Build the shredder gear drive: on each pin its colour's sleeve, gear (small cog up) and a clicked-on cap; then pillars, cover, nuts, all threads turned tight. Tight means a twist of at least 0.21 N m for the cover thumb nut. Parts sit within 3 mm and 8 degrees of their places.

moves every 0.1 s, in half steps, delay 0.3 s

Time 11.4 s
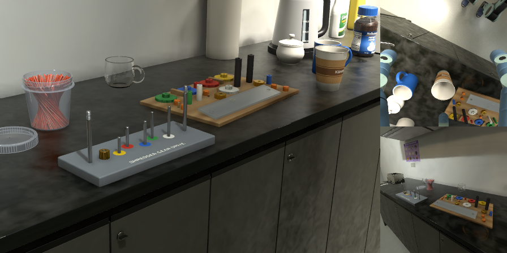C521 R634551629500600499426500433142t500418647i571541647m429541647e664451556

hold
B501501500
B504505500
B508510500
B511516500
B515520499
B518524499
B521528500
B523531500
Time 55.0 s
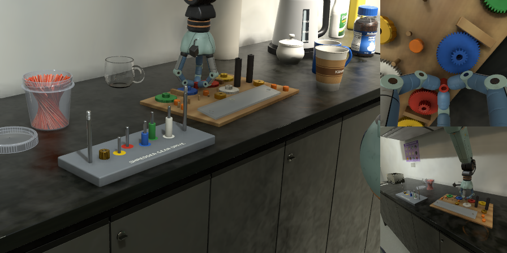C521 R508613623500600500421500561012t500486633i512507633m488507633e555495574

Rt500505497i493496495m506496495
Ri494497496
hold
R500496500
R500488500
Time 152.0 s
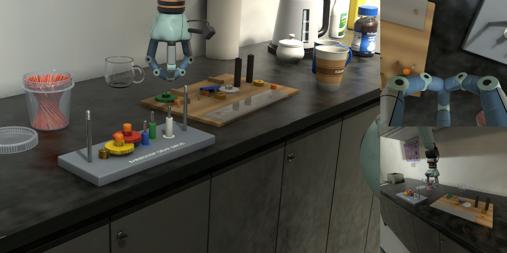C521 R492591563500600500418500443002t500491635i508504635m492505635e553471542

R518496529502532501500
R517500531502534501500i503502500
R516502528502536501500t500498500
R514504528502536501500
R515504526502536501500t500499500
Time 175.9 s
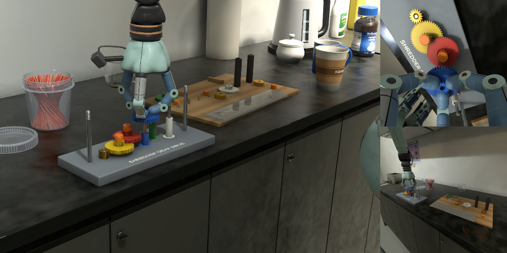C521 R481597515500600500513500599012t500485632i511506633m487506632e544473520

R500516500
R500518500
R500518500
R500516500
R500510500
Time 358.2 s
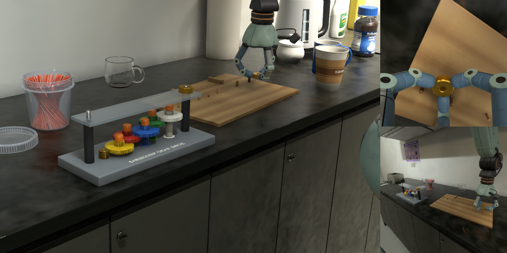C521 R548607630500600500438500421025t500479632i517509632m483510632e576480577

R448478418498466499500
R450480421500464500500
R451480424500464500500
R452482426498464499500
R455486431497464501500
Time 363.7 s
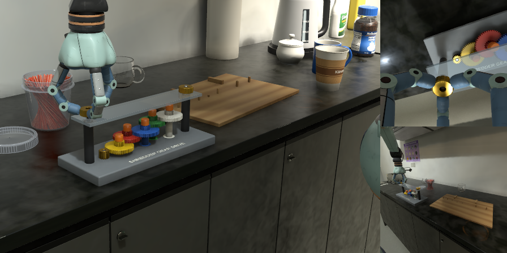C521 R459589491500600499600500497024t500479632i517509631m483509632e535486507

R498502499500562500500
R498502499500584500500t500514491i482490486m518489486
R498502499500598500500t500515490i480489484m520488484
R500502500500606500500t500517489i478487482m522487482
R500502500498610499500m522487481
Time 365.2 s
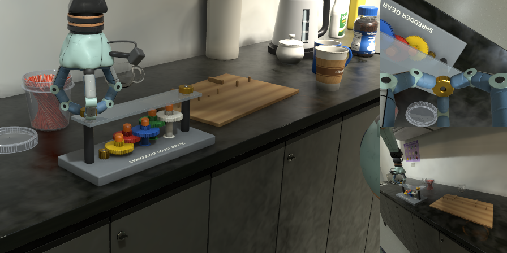C521 R458590491500600500422500438023t500480632i517509631m483509632e534487507

R502502501498608499500
R503502499500608500500
R503502499500608500500
R503502499497612501500
R503502499497610501500
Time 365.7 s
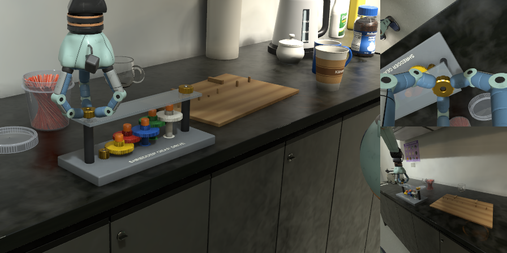C521 R458590491500600500406500535023t500480632i517509632m483509632e534487507

R501502498500610500500
R501500498500610500500
R501500498500610500500
R501500498498608499500
R501500498500608500500
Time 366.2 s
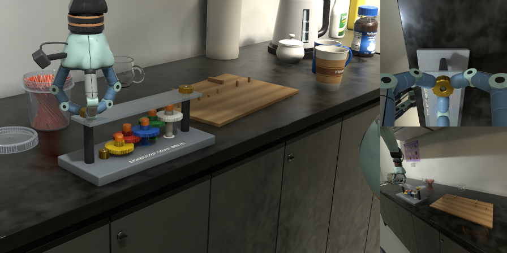C521 R458590491500600500483500598023t500480632i517509632m483509632e534487507

R501500498500610500500
R501500498500610500500i478487480
R501500498500586500500
R499500497500542500500
hold
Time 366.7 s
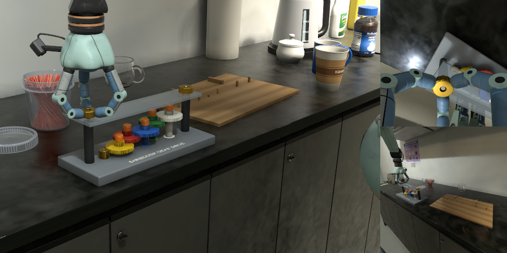C521 R459590491500600500576500565023t500480632i517509632m483509632e534487507

hold
Rt500513492i482490486m517489487
R500498500500494500500t500504497i493496496m507496496
R500498500500482500500t500499500i501500500m499500500
R499498497500466500500t500497500i503501500m498502500
R499500497500440500500t500496500i503502500m497502500
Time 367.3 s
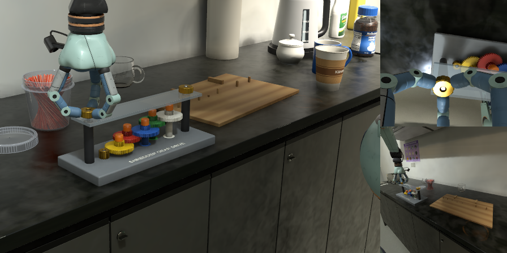C521 R459590491500600500591500541023t500480632i517509632m483509632e534487507

R500500500500416500500
R500500500500398500500t500499500
R500500500500388500500i501500500m499501500
R500500500499382502500m499501500
R500500500499384502500i501501500
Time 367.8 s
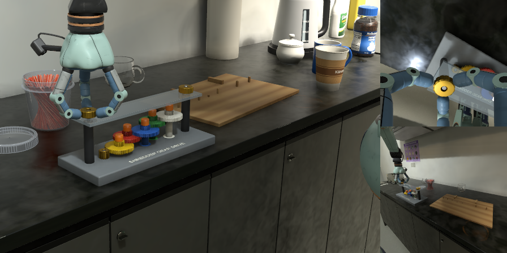C521 R458590491500600500565500576031t500475632i520511632m480511632e534487507

R500500500502382501500
R500500500502380501500
R500500500500382500500
R499500502500384500500
R499500502502380501500t500500501
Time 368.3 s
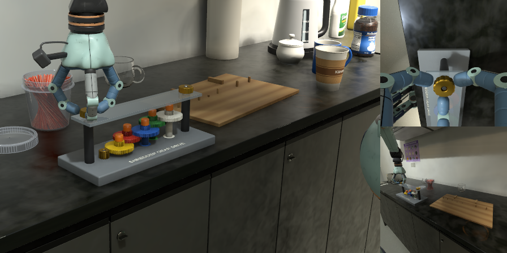C521 R458589491500600500462500593033t500475632i521512632m479512632e534486507

R500500500502382501500
R501500498500382500500
R500500500500384500500
R499500502500382500500
R500500500502382501500
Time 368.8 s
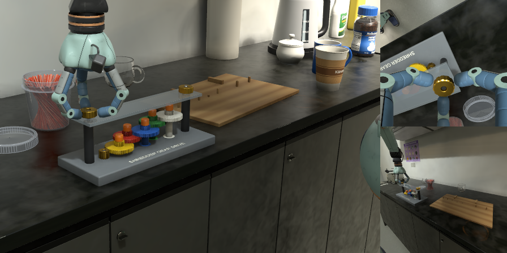C521 R458589491500600500400500505033t500475633i522512632m479512632e535486507

R500502500502382501500
R500500500502382501500
R500500500500382500500
R500500500500384500500
R500500500502382501500
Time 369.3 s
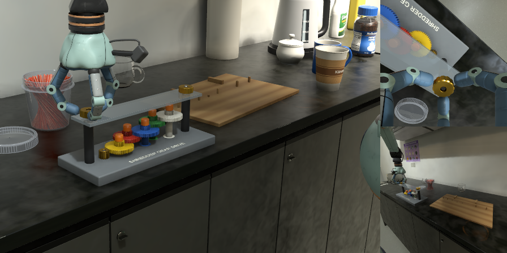C521 R458590491500600500451500413033t500475633i522512632m479512632e534486507

R500500500502382501500
R501500498500380500500
R500500500500382500500
R500500500502384501500
R500500500502390501500
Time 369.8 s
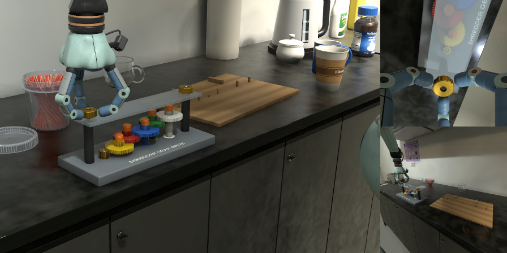C521 R458590491500600500557500418033t500475633i522512632m479512632e534486507

R500500500500432500500
hold
hold
hold
R500500500500502500500t500505500i496498501m504498501
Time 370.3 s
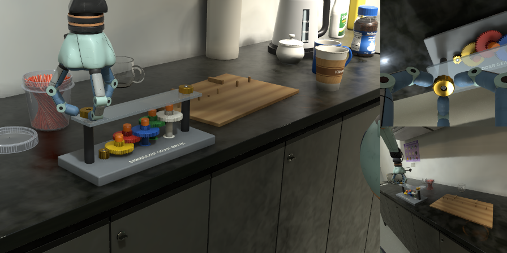C521 R458590491500600500600500500033t500475633i522512632m479512632e534487507

R500500500500506500500
R500500500500520500500t500505500i496498500m504498500
R500500500500536500500t500499500i495497500m505497500
R500500500500560500500t500502497i494497496m506497496
R500500500500584500500t500510493i485492489m514491489
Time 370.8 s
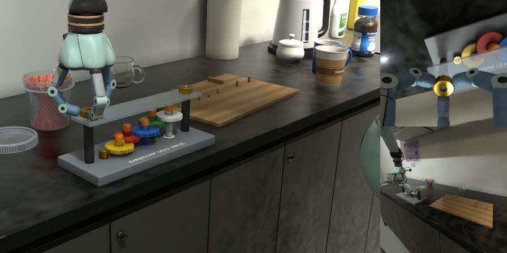C521 R458589491500600500600500497027t500479633i519511633m481511633e534486507

R500500500500596500500t500517489i478488481m522487481
R500500500500606500500t500518488i477488480m523486480
R500498500498608499500
R500498500498610499500t500517489i478487481
R500498500500608500500
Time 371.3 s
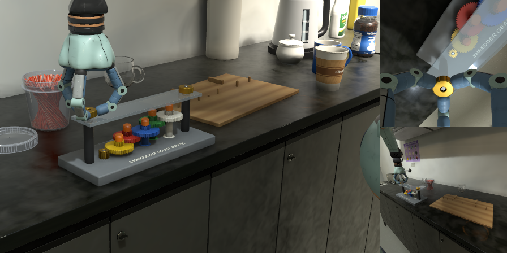C521 R458590491500600500574500433023t500480632i517510632m483510632e534486507

R500498500500608500500
R500498500498610499500
R500498500498610499500
R500498500498608499500
R500498500500606500500
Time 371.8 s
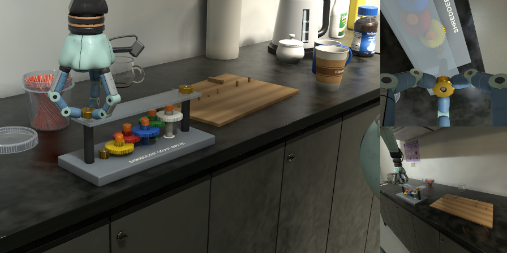C521 R458590491500600500481500402023t500480632i517510632m483510632e534486507

R500498500500610500500
R500498500498608499500
R500498500497610501500
R502498501499608502500
R502498501500606500500
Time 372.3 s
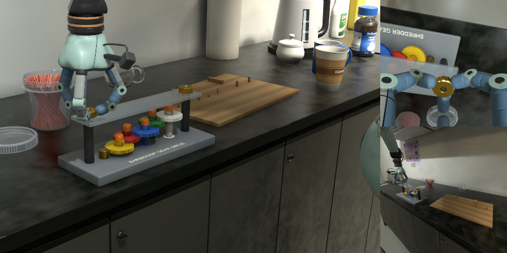C521 R458590491500600500406500467023t500480632i517510632m483510632e534487507

R500498500498606499500
R500498500498608499500
R500498500500608500500
R501498498500608500500
R503498499499610502500
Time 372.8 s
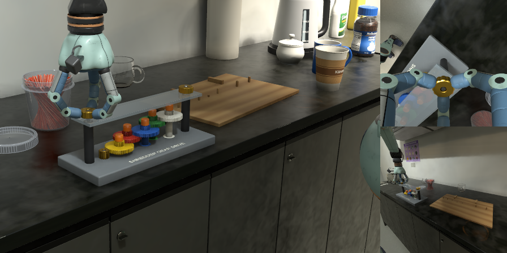C521 R458590491501600500422501563023t500480632i517510632m483510632e534487507

R502496501499610502500
R500496500500606500500
R501496498500606500500
R501496498500610500500
R501496498500610500500
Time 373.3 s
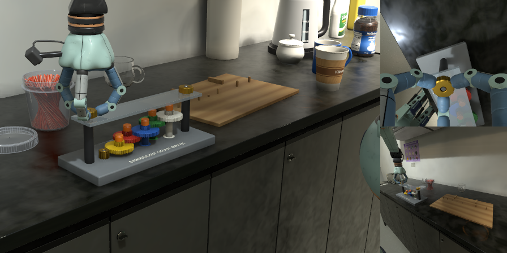C521 R458590491500600500514500599023t500480632i517510632m483510632e534486507

R501496498500600500500
R501496498500564500500
hold
Ri478486480m523485479
hold
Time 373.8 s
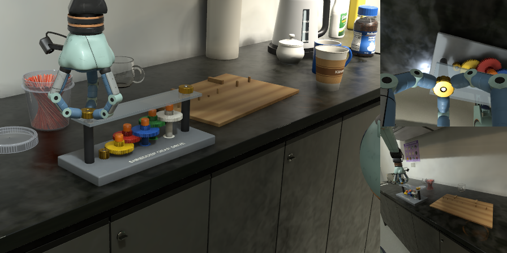C521 R458590491500600500589500545023t500480632i517510632m483510632e534487507

Rt500513492i482489486m518488485
R501498498t500505498i493496496m507496496
R501498498500496500500t500499500i501500500m499500500
R501498498500482500500t500497500i503502500m497502500
R500500500500464500500t500495500i503502500m496502500
R500500500500440500500
R500502500500418500500t500498500
R500502500500400500500i501500500m499501500
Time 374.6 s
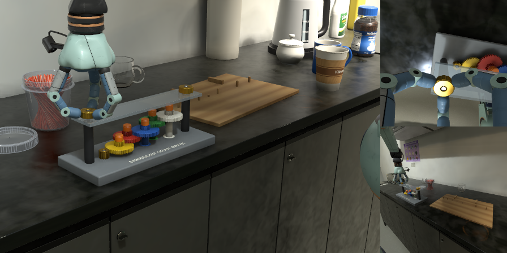C521 R458590491500600500588500547027t500478632i519511633m481510633e534487507

R500500500502388501500
R500500500501382503500
R500500500500380500500
R499500502500382500500
R499500502500382500500
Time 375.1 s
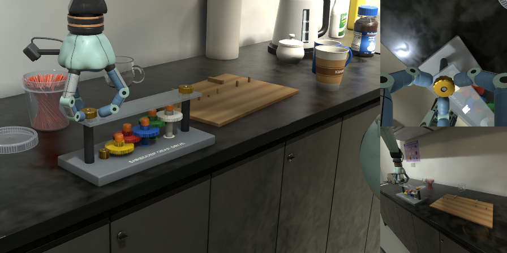C521 R458590491500600500528500596033t500475632i521512633m478512633e534487507

R500500500500382500500
R500500500500382500500
R500500500502380501500
R500500500502382501500
R500500500500384500500
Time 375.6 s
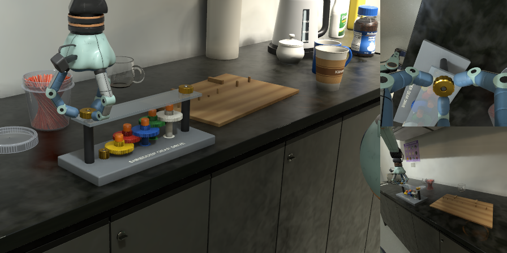C521 R458590491500600500426500567034t500475632i521512633m478512633e534487507

R500500500500384500500
R500500500502382501500
R500500500502384501500
R500500500500380500500
R500500500500382500500
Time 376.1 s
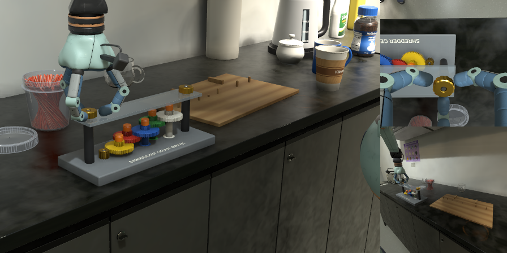C521 R458590491500600500408500462034t500475632i521512633m478512633e534487507

R500500500502384501500
R500500500502382501500
R500500500500382500500
R500500500500384500500
R500500500502384501500
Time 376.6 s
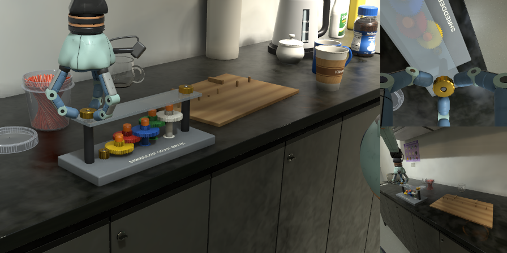C521 R458590491500600500494500400034t500475632i521512633m478512633e534486507

R500500500502382501500
R500500500500380500500
R500500500500390500500
R500500500500432500500
hold
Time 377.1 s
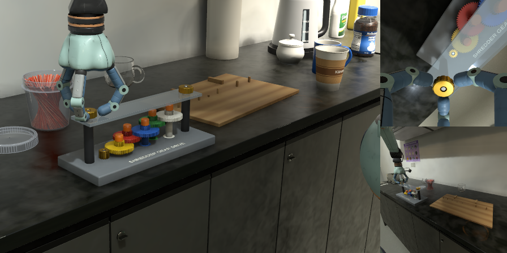C521 R458590491500600500587500450034t500475632i521512633m478512633e534487507

R500500500500496500500
hold
hold
R500500500500504500500t500505501i495497500m505497500
R500500500500508500500
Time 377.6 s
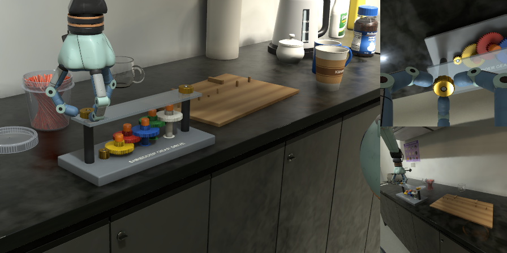C521 R458590491500600500600500501034t500475632i521512633m478512633e534487507

R500500500500520500500t500505500
R500500500500536500500t500499499i499500499m501500499
R500500500500560500500t500506496i489495493m510494494
R500500500500582500500t500513491i481490485m518489486
R500498500500598500500t500515490i478488483m520487483
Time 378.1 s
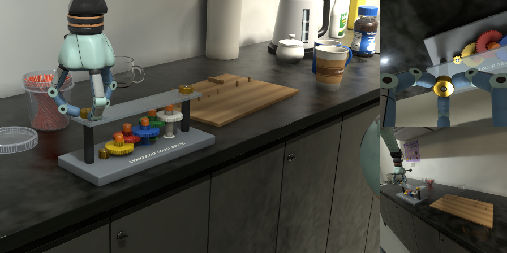C521 R458590491500600500600500494026t500479633i519510634m482511633e534487507

R500498500500604500500t500516489i477488481m521487481
R500498500500610500500t500517488i477487480m523486480
R500498500500610500500t500517489
R500498500498608499500
R500498500498606499500
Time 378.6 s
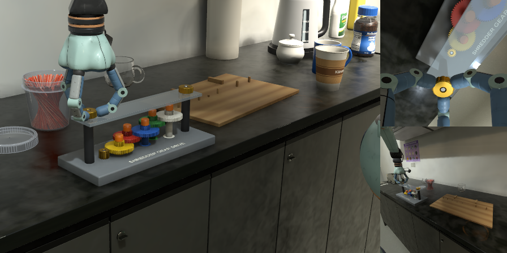C521 R459590491500600500566500425023t500480632i516510632m483510632e534487507

R500498500500608500500
R500498500500610500500
R500498500498606499500
R500498500498608499500
R500498500500610500500
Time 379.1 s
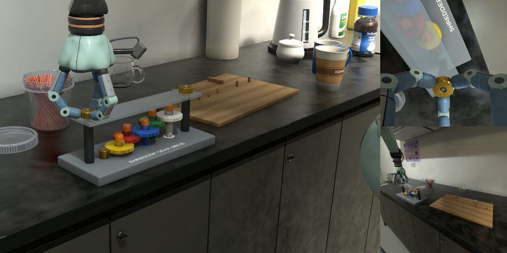C521 R458590491500600500469500405023t500480632i516510632m483510632e534487507

R500498500500608500500
R502496501497610501500
R502496501497608501500
R502496501500610500500
R502496501500608500500
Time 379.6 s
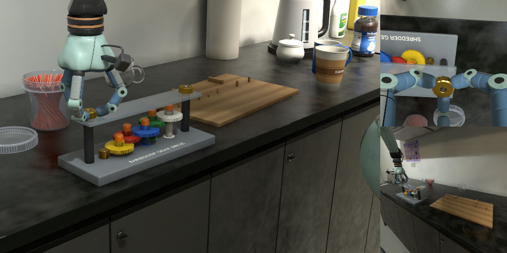C521 R458590491500600500403501477023t500480632i516510632m483510632e534487507

R502496501498610499500
R502496501497608501500
R502496501500608500500
R503496499500608500500
R503496499500610500500
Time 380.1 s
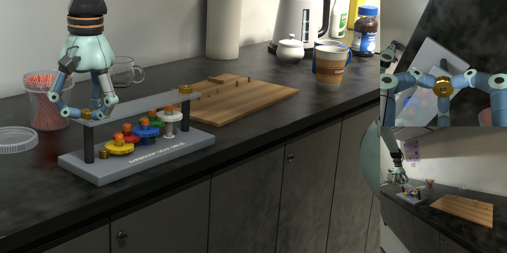C521 R458590491501600500430501572023t500480632i516510632m483510632e534487507

R503496499500608500500
R503496499500606500500
R501496498500608500500
R501496498500608500500
R501496498499600502500
